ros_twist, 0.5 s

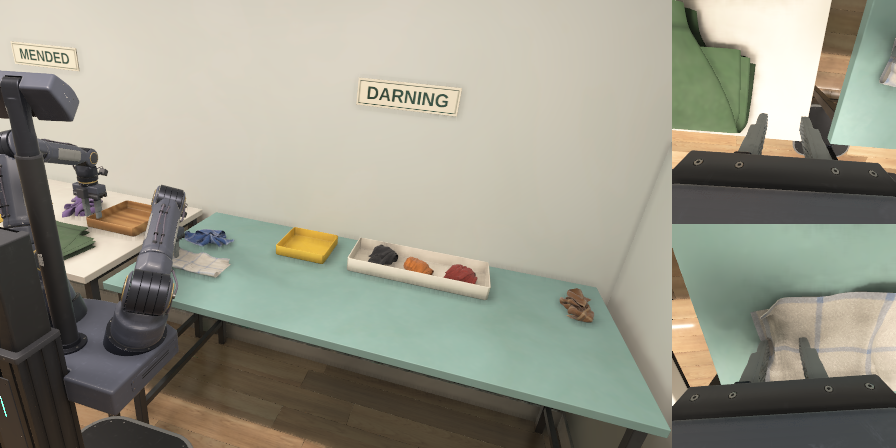R 569 108 16, 1 -1 -100, 0 -100 1, 37. L 463 363 182, 0 0 -100, 0 -100 0, 40. Base. Camera -740 -907 861, 89 23 -40, 28 -96 8

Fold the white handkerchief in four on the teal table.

right_twist: {linear: {x: 0.001, y: -0.001, z: -0.008}, angular: {x: 0.00, y: 0.01, z: 0.00}}
right_gripper: {position: 0.037}
left_twist: {linear: {x: 0.000, y: 0.000, z: 0.000}, angular: {x: 0.00, y: 0.00, z: 0.00}}
left_gripper: {position: 0.040}
cmd_vel: {linear: {x: 0.000, y: 0.000}, angular: {z: 0.000}}
